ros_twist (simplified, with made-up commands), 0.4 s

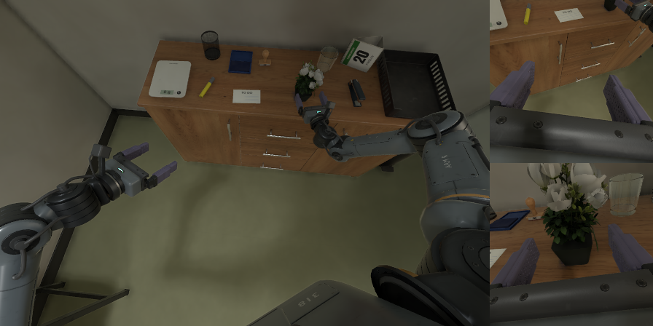R 587 -528 893, 93 -34 -10, -34 -94 0, 94. L 507 91 1069, 42 -73 -53, -87 -50 0, 94. Base. Camera 210 -26 1571, 32 -17 -93, -46 -89 0

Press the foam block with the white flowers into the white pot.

right_twist: {linear: {x: 0.093, y: -0.033, z: -0.002}, angular: {x: 0.00, y: 0.00, z: 0.00}}
right_gripper: {position: 0.094}
left_twist: {linear: {x: 0.000, y: 0.000, z: 0.000}, angular: {x: 0.00, y: 0.00, z: 0.00}}
left_gripper: {position: 0.094}
cmd_vel: {linear: {x: 0.000, y: 0.000}, angular: {z: 0.000}}
